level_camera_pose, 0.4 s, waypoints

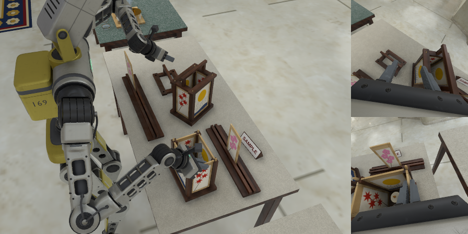R 105 925 611, 67 68 29, 40 0 -92, 5. L -39 832 1135, 53 68 51, 70 -1 -71, 60. Base. Camera 1860, 0 74 67, 100 0 0
R526731403567568529540500408005 L490708534553568551570499429060 B500500500

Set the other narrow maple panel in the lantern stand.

R526733403567568529540500408000
